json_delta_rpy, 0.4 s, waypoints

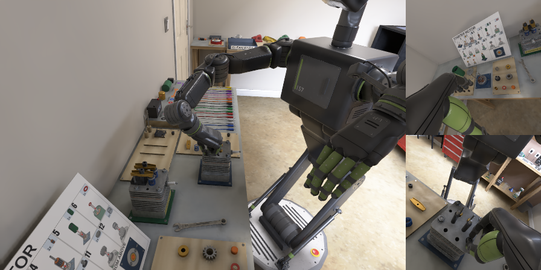R 467 -51 130, -6 -16 -98, -94 35 0, 1, tips 15 35 123, 16 59 124, 6 43 69, -10 41 61, -21 40 55. L 405 345 339, 0 0 -100, -100 0 0, 96, tips 15 12 123, 21 -106 124, 4 -106 125, -13 -107 122, -28 -104 102. Base. Camera 780 530 652, -36 -74 -56, -90 43 2

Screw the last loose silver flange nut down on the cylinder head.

{"right": {"position": {"x": -0.1, "y": -2.5, "z": 1.0}, "rotation": {"roll": 0.5, "pitch": 0.4, "yaw": -47.3}, "grip": 0.00, "thumb": {"thumb_x": 1.7, "thumb_y": 11.2, "thumb_z": -3.7}, "index": {"index_x": 1.6, "index_y": -10.9, "index_z": -4.0}, "middle": {"middle_x": 0.0, "middle_y": 0.0, "middle_z": -4.5}, "ring": {"ring_x": -0.3, "ring_y": 1.1, "ring_z": -3.7}, "little": {"little_x": -0.2, "little_y": 0.9, "little_z": -3.0}}, "left": {"position": {"x": 0.3, "y": -0.7, "z": 0.1}}}
